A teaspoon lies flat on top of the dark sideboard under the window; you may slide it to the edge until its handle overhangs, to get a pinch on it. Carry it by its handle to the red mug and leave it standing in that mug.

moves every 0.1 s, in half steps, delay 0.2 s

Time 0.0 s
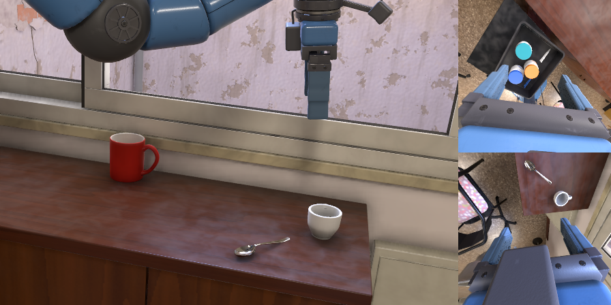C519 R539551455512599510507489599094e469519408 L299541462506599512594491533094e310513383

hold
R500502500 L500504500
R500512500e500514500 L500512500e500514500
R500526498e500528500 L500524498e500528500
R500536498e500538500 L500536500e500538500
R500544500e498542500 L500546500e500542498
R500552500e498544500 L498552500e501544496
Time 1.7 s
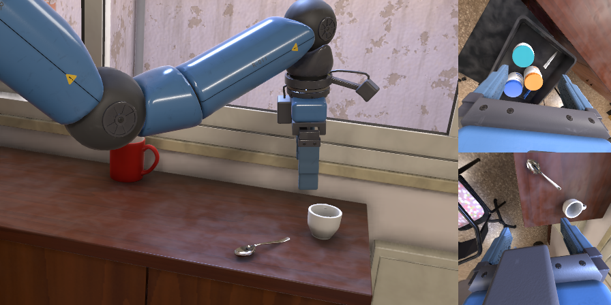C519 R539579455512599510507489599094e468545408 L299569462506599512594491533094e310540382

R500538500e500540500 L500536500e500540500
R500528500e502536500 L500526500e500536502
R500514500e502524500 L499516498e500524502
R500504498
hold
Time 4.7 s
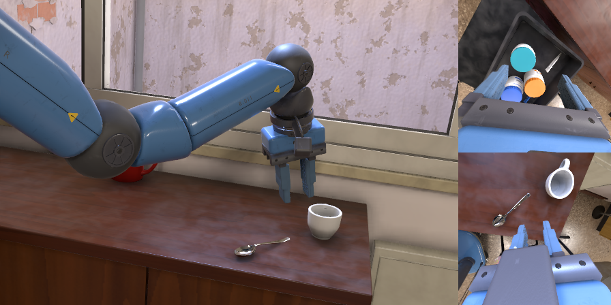C519 R539595471519597517595477520032e466556413 L299579462506599512594491533094e310552383

R501504515510534502500
R501504515509534504500
R499504514509534504500
R501504515509534504500
R499506514511534505500
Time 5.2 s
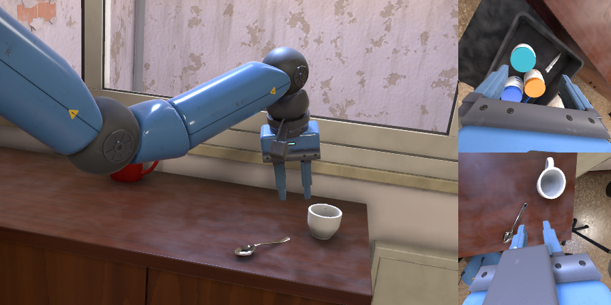C519 R539596475521596519597481485032e466556414 L299579462506599512594491533094e310552383

R501504515511534505500
R499504514511534505500
R501504515511534505500
R501506515511534507500
R501508515511534507500
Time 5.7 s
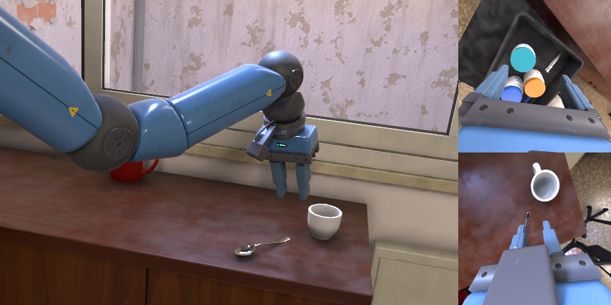C519 R539598479524595521587489452032e465555416 L299579462506599512594491533094e310552383

R499520514511532505500
R499534512509530504500
R499552512507522504500
R500566510504512501500
R499564504502504500500
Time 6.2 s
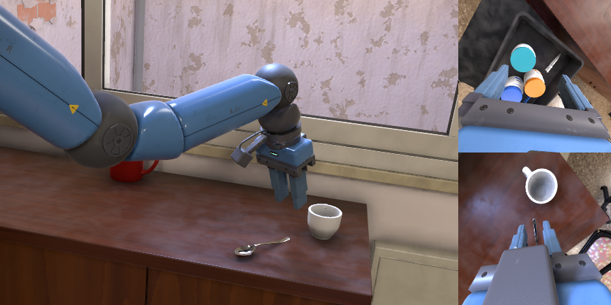C519 R539604483525594522569498428032e465555417 L299579462506599512594491533094e310552383

R500552500
R500538500500500500500
R500526500
R500512500
hold
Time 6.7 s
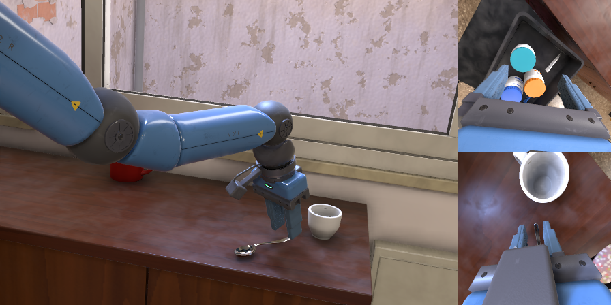C519 R539619485526594522566500425032e465554418 L299579462506599512594491533094e310552383

hold
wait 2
R502502499
R504504499
R506506499502502500500
R502508500
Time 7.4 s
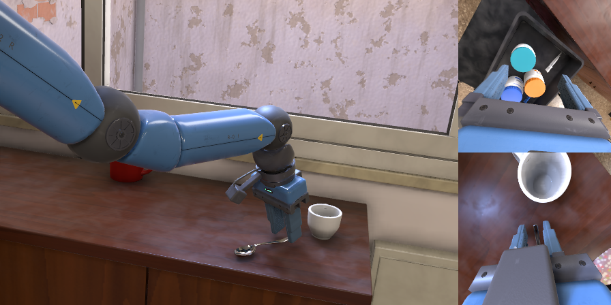C519 R539621484526594522566500425032e465553418 L299580462506599512594491533094e310552383

R500510500500500500500
R500510500
R500512500
R500500500
hold
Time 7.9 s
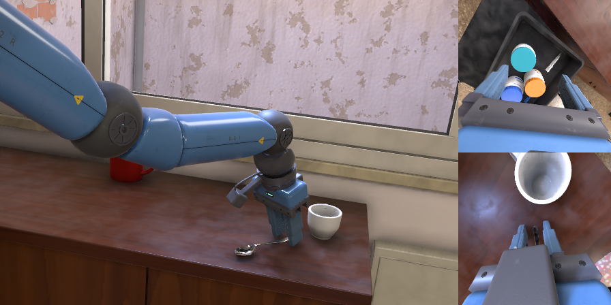C519 R539622485526594523566500425032e466552419 L299579462506599512594491533094e310552383

hold
hold
hold
hold
R500500500500500500468
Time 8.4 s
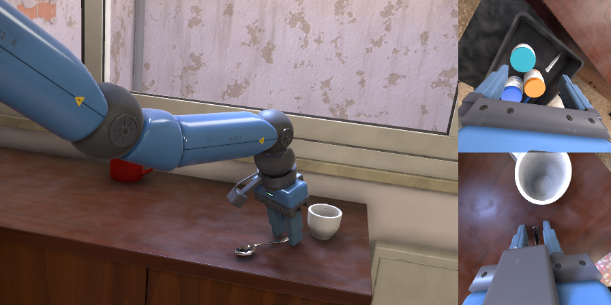C519 R539622485526594523566500425032e466552419 L299580462506599512594491533094e310552383

hold
hold
hold
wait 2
R500500500
hold
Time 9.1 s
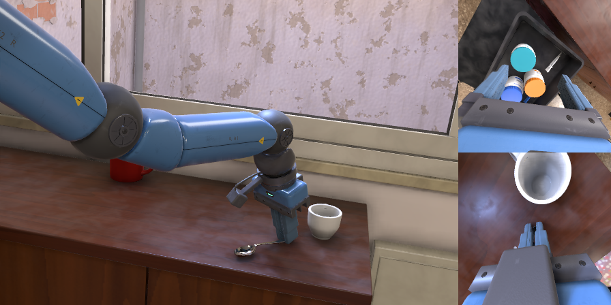C519 R539622485526594523566500425008e466552419 L299579462506599512594491533094e310552383

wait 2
R500486500
R500472500
R500458500
R498446500502500499500
R494432507507500496500
